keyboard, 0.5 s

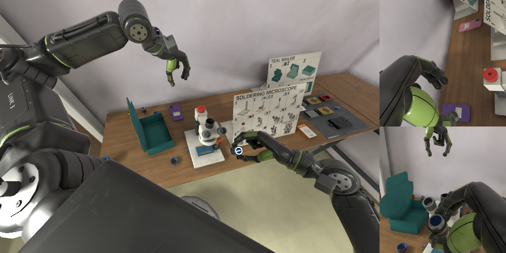R 161 382 190, -75 65 11, -26 -44 86, 26, tips 16 23 124, 23 64 125, 7 64 125, -10 42 56, -22 42 51. L -44 287 442, 1 100 1, -68 1 -73, 46, tips 16 -16 124, 23 -77 125, 6 -77 126, -10 -40 66, -22 -39 59. Base. Head 26 53. Camera 663, 0 80 60, 100 0 0

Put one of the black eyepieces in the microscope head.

R> a73 r32 w35 i7 q13 x15 middle -1 -1 -1 ring 0 1 0 L> a1 w1
